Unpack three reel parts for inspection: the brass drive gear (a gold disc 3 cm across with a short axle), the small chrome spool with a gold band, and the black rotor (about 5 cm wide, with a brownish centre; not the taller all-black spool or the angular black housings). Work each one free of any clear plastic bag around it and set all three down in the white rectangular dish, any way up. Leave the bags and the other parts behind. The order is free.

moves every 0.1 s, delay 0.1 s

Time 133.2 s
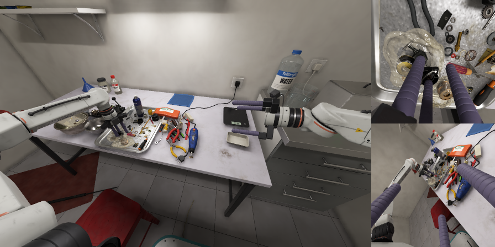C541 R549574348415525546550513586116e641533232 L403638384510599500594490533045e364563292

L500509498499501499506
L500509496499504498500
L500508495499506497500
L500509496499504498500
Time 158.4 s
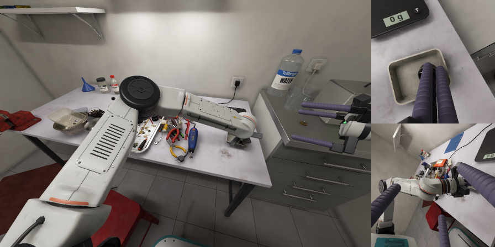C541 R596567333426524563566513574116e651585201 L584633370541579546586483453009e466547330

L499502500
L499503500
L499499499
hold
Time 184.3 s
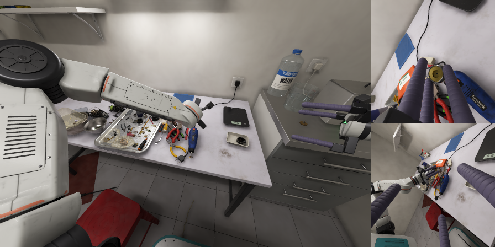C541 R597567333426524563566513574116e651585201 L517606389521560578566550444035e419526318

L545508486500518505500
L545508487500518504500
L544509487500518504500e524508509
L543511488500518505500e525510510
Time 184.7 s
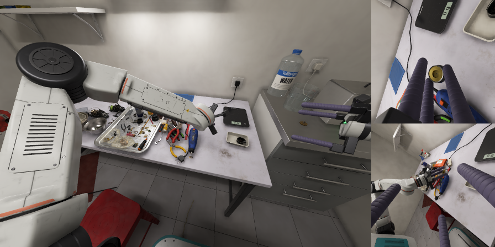C541 R597567333426524563566513574116e651585201 L540611383538562568542555427035e429527322

L540515489501518505500
L538517490501517504500
L534518492500515503500
L529517493500514503500e522513507
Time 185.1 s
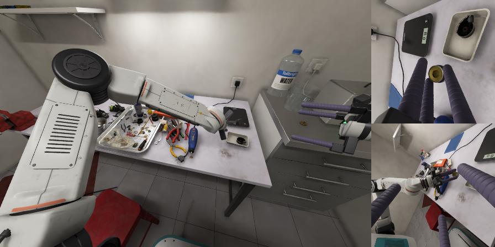C541 R597567333426524563566513574116e651585201 L559618378550565557517558420035e440531325

L523515495500511503500e518512506
L516511496500508502500
L508505498500505501500
hold
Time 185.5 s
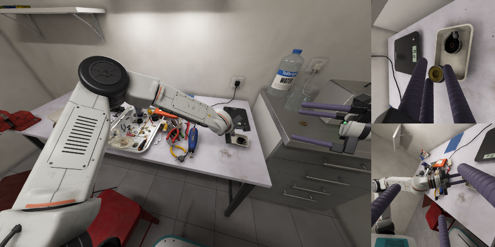C541 R596567333426524563566513574116e651585201 L570624375556568548500558418035e448535327

hold
hold
hold
L502504501
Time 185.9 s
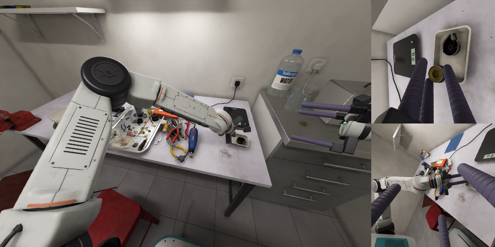C541 R596567333426524563566513574116e651585201 L570625375556568547498558418035e449535328

L506510502
L508512503
L507511503
L504509502
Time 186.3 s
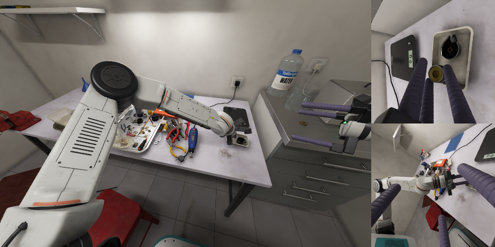C541 R596567333426524563566513574116e651585201 L573629376556568547498558418035e452538329

L502506501
L501504500
L500505499
L500505499e502508503
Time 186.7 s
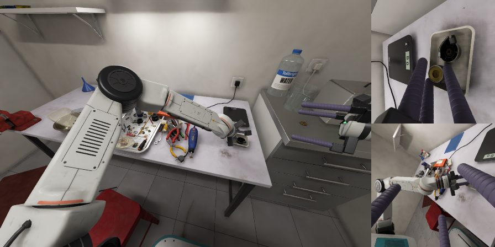C541 R596567333426524563566513574116e651585201 L575633377556568547499558418035e454541330

L500504500e502508503
L500504500e502507503
L500504500
L499502500
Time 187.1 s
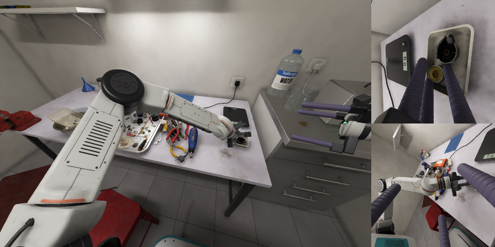C541 R596567333426524563566513574116e651585201 L575635377556568547498558418035e454543331

hold
hold
L499500499500500500510
L499500499500500500506
hold
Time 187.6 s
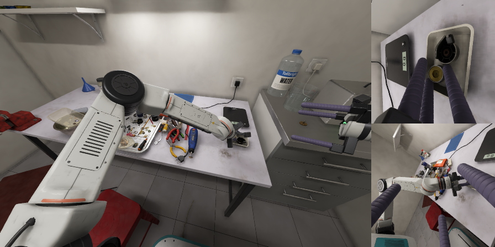C541 R596567333426524563566513574116e651585201 L575636378557568547499558418038e454544331

hold
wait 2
L498498499
L496494497
L493491495
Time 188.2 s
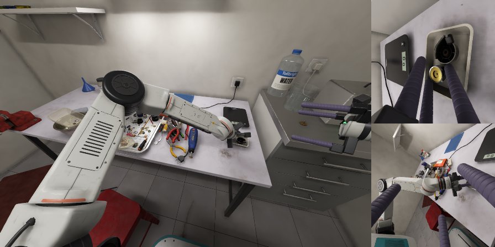C541 R596567333426524563566513574116e651585201 L575636377556568547499558418041e454544331

L491488495500498500500
L489486497500496499500
L484482500500492498500
L478477503500488497500e485490496
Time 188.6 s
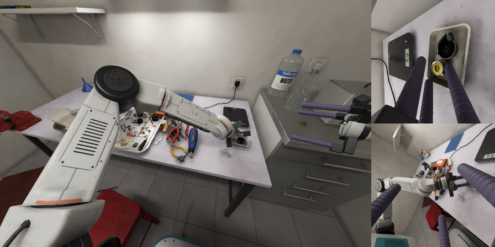C541 R596567333426524563566513574116e651585201 L572631376555568549501558418041e451540330

L473471504501485496500e482487494
L468468504501483496500e482483492
L465469506500482495500
L463474507500481495500
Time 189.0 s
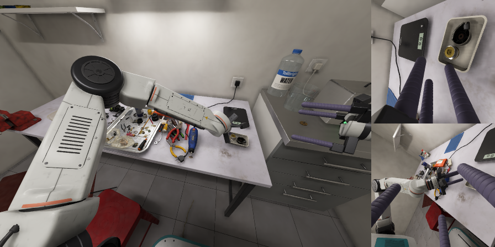C541 R596567333426524563566513574116e651585201 L560620378547564560522558421041e443534327

L459480509500481496500e484486490
L457484511500481496500e483490492
L454489512500481495500e483492493
L453492512501481495500e484493493
